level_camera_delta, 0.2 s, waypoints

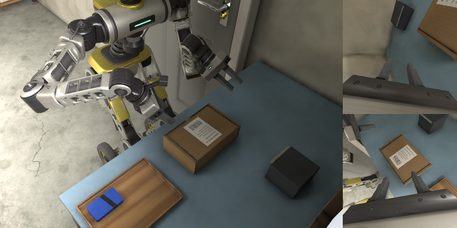R 4 704 653, 59 78 20, 32 -1 -95, 60. L 245 724 817, 76 50 -41, -44 87 24, 39. Base. Camera 889, 2 74 68, 100 -2 0

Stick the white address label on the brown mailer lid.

R499500499500500500500 L500500500 B500500500
